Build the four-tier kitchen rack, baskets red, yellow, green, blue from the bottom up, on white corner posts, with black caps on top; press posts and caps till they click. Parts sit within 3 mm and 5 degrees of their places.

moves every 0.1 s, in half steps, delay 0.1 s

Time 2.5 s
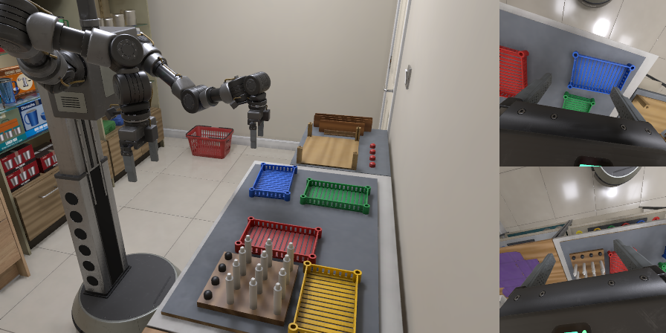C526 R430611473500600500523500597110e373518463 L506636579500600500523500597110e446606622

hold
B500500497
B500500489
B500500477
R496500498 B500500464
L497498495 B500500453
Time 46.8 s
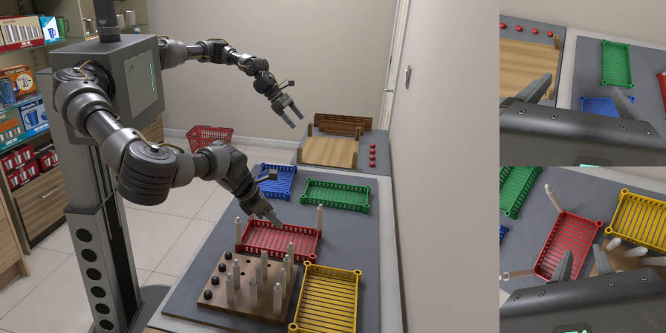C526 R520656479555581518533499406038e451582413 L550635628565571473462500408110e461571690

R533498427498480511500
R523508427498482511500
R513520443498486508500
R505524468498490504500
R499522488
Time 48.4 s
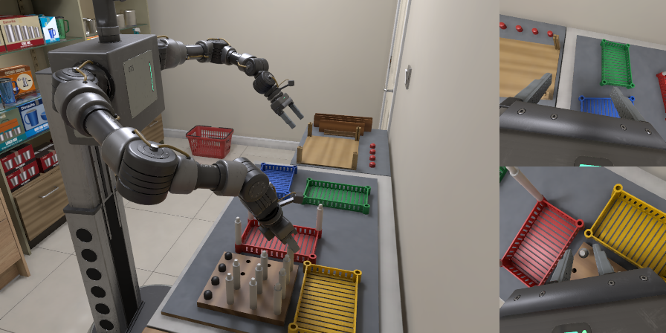C526 R528667463543587524549500413038e451582414 L550635628565571473462500408110e461571690

R506542501
R504528502
R500516500
hold
hold
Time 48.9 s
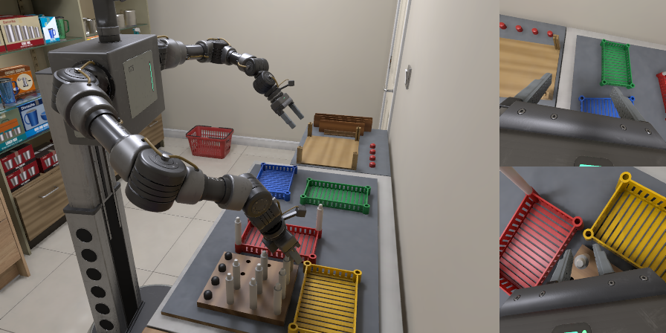C526 R530677464544587524549500413038e453588417 L550635628565571473462500408110e461571690

R500498500500500500462
hold
hold
R500500500
hold
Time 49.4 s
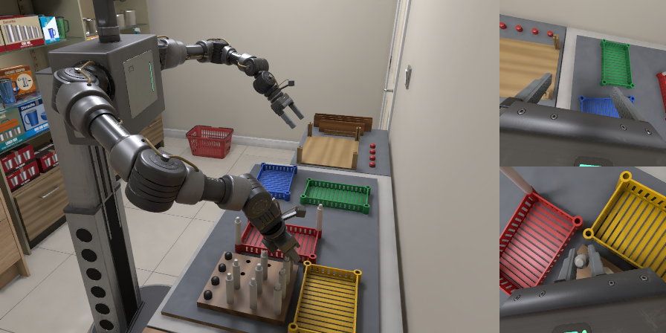C526 R530677464544587524549500413019e453588417 L550635628565571473462500408110e461571690

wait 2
R500488500
R500474500
R504456502
R508444504
R527452515500506500500
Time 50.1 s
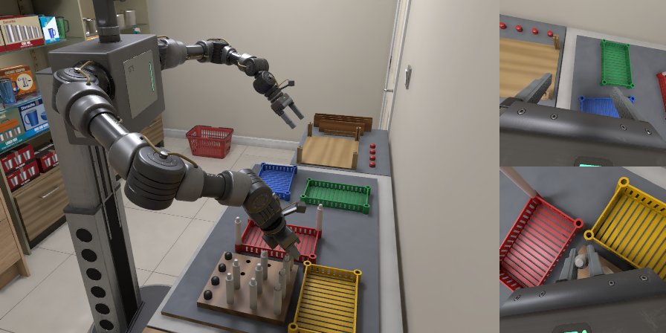C526 R531672464544587524549500413018e453585416 L550635628565571473462500408110e461571690

R552472528500512500500
R572488539501518502500
R577494543500518500500e560496568
R558502533500514500500
R534506518499508498500
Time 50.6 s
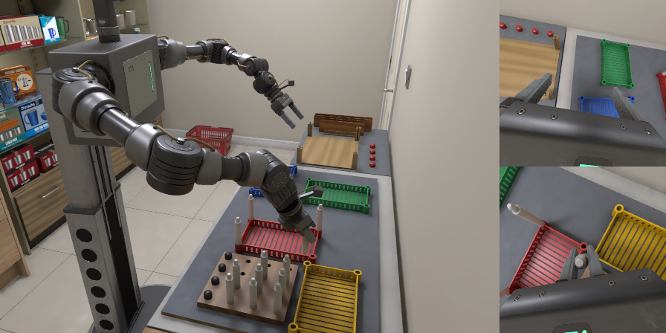C526 R544665472545587520539501408018e463582426 L550635628565571473462500408110e461571690

R511506505
R502502499
hold
hold
hold
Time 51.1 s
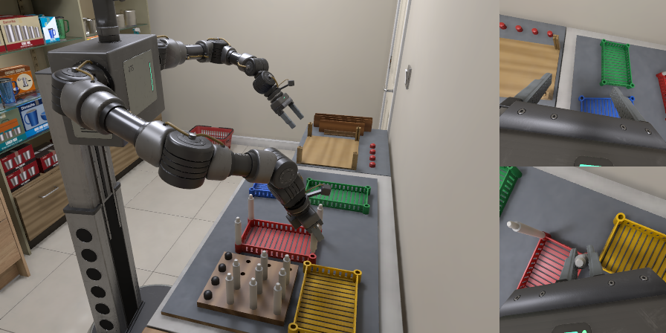C526 R548666474547586518536500407018e467583431 L550634627565571473462500408110e461571690

hold
R497504499
R499510498
R499518498
R500524500
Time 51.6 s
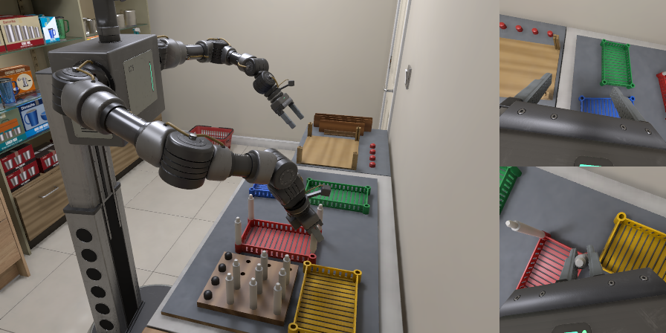C526 R548667474547587518536500407018e467584431 L550635628565571473462500408110e461571690

R500528500
R500528500
R500528500499500503500
R502526496
R502530496499500503500
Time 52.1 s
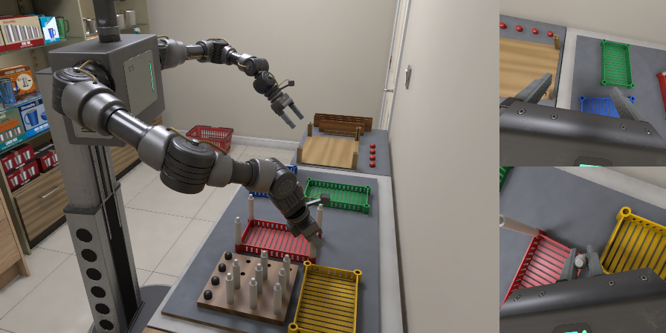C526 R548673474546587518536500407018e467587433 L550635628565571473462500408110e461571690

R502536496501500504500
R504538495
hold
hold
R501538494
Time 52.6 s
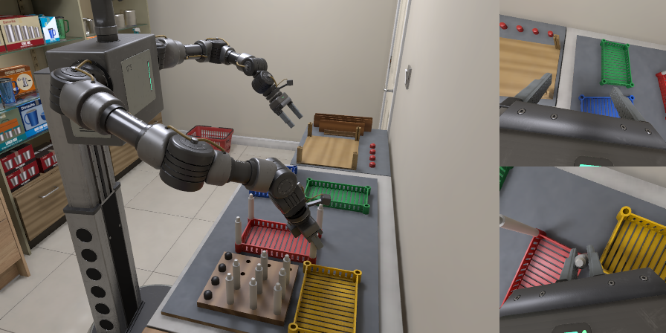C526 R548673474546587519536501407018e468588435 L548634628566570473462500408110e461571690

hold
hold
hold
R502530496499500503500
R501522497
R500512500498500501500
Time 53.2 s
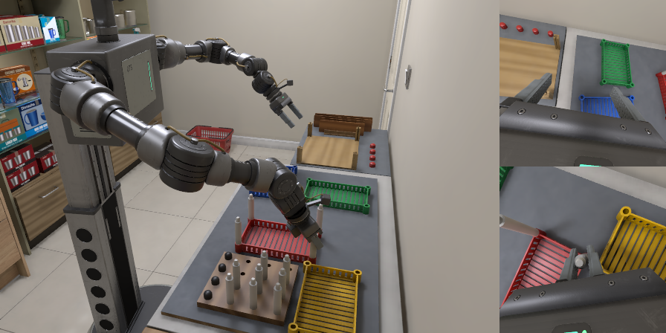C526 R548673474546587518536500407018e467588434 L549634628566570473462500408110e461571690

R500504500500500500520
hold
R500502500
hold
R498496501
